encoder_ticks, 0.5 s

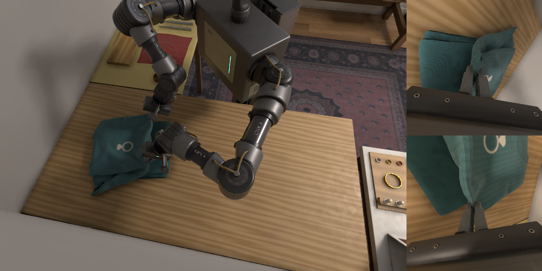R joints 118 -16 -122 109 -70 0 -30, 481 -24 128, 41 -24 -88, 76 -45 47, 5. L joints 89 37 -91 113 -62 -26 39, 585 153 125, 49 -29 -82, 71 -41 57, 7. Torso joints 689. Base. Camera 553 583 1016, -22 -40 -89, -85 53 -3
3390,1868,663,3287,1254,2048,1709,5,3056,2471,1012,3337,1337,1756,2496,7,689,0,0,2048

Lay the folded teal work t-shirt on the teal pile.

3356,1825,652,3293,1245,2021,1763,0,3019,2511,985,3385,1402,1695,2468,4,685,0,0,2048
